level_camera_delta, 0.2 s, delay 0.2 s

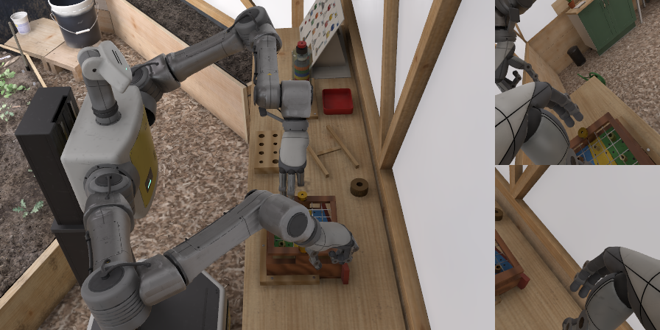R 114 995 731, 0 100 0, 95 0 32, 38, tips 14 23 134, 26 77 135, 7 78 135, -11 43 71. L 37 1000 977, 0 100 0, 11 0 99, 59, tips 12 -13 134, 26 -89 135, 7 -89 135, -11 -43 71. Base. Camera 1268, -5 69 73, 100 7 0

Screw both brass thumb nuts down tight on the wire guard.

done
